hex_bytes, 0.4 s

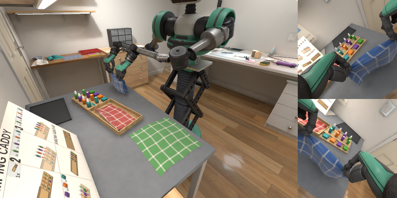R -312 387 1064, 3 100 -4, -71 -1 -70, 0, tips 15 39 123, 23 46 124, 7 49 123, -10 43 56, -22 42 51. L -199 383 906, -4 100 3, 87 2 49, 0, tips 15 -48 121, 22 -52 125, 5 -51 123, -10 -43 56, -22 -42 51. Base. Camera 512, -1 52 85, 100 2 0

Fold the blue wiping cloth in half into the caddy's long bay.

8448096BF800800800FFF8008008008008008008008008008008008008008008007D38026B7800800800FFF800800800800800800800800800800800800800800800800800800
